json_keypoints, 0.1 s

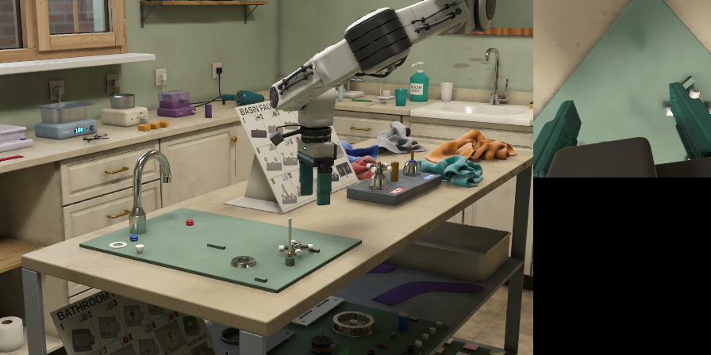R 627 88 111, 0 0 -100, -58 81 0, 85. Base. Camera 272 1689 529, 27 -94 -23, -96 -28 0
{"arm": {"points": [626.9, 88.5, 231.4, 657.6, 45.2, 111.6, 596.0, 130.6, 111.2]}, "base": [0.0, 0.0, 0.000]}

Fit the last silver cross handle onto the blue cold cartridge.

{"arm": {"points": [631.6, 138.2, 218.8, 659.9, 92.8, 99.2, 604.9, 182.6, 98.5]}, "base": [0.0, -0.1, 0.000]}
